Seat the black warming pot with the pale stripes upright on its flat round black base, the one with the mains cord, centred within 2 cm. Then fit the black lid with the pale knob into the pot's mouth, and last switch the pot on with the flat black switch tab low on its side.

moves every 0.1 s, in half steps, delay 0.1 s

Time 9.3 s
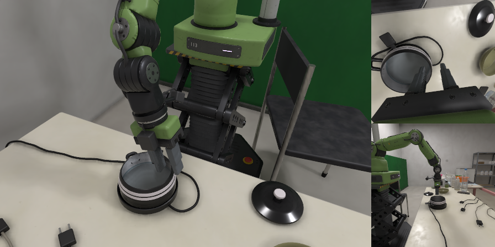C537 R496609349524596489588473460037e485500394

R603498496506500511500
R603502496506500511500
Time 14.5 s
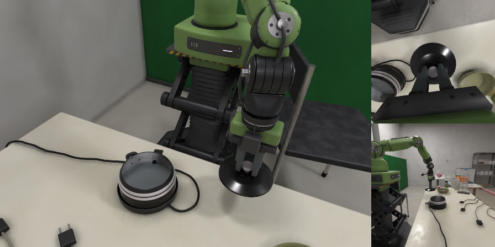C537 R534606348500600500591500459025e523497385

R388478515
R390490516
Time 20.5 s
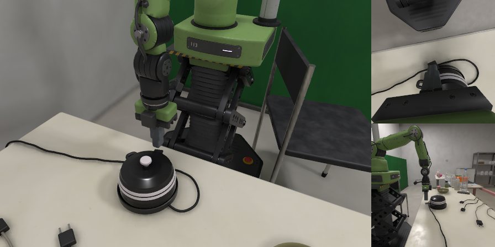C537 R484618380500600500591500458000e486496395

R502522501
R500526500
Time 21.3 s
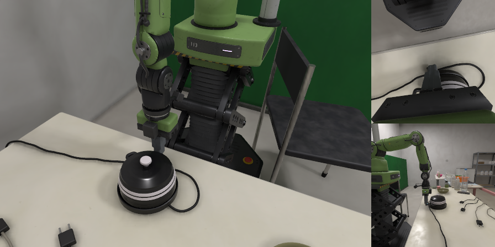C537 R484626379500600500591500459000e485504393

R499498502
hold
R499496502
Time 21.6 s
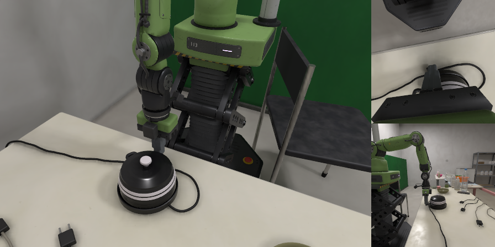C537 R484627379500600500591500459000e485504393

R499486502
R501468503
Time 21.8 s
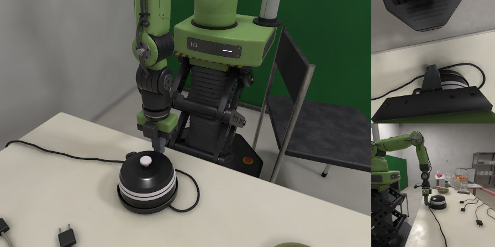C537 R484626379500600500591500459000e485504393

R501444503
R500424504500500500540
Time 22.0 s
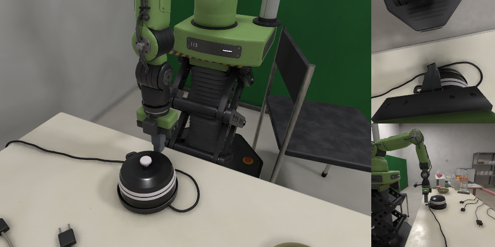C537 R484622379500600499591500458000e485501394

R502410512500500500540
R504406517500500500540
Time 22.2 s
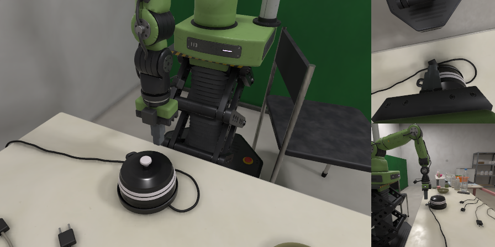C537 R484614380500600499591500458000e486494396

R505410519502500501540
R503420519503500499540
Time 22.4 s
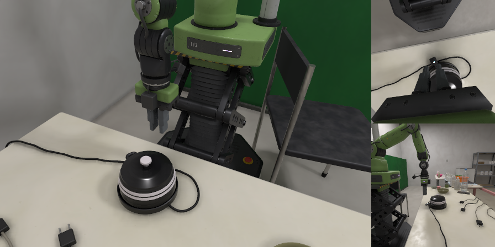C537 R485604382500600499591500458025e488485399

R503442514501500498540
R502464512500500500540
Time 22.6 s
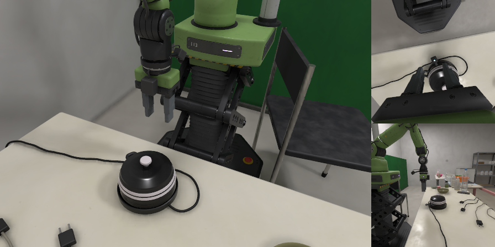C537 R485596383500600500591500458054e490477403

R500482506500500500533
hold
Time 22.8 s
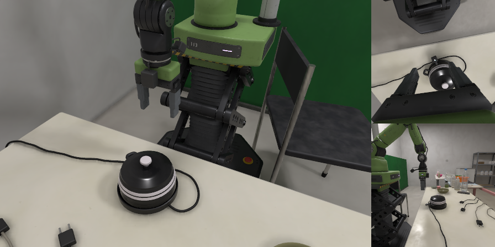C537 R485593384500600500591500459083e491473405

hold
hold
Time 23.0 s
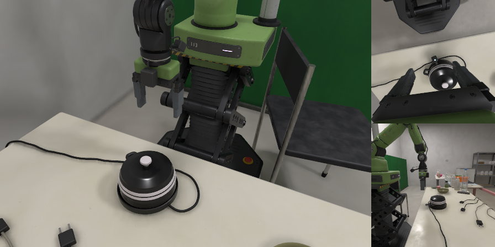C537 R485593384500600500591500458094e491473406

hold
hold
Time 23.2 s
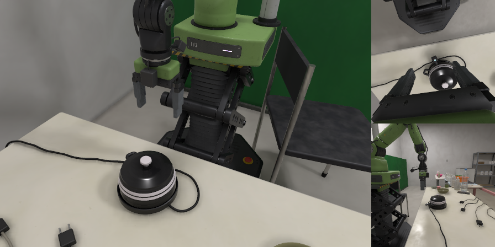C537 R485593384500600500591500458094e491473406

hold
hold
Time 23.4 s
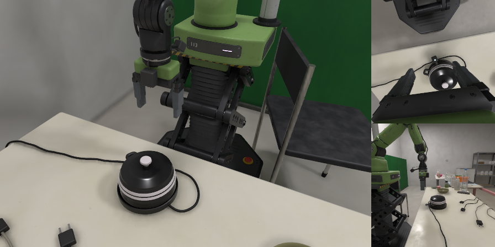C537 R485593384500600500591500458094e491473406

hold
hold
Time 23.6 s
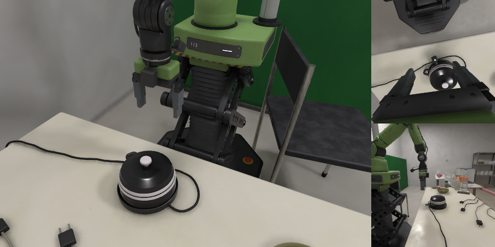C537 R485593384500600500591500458094e491473406

done
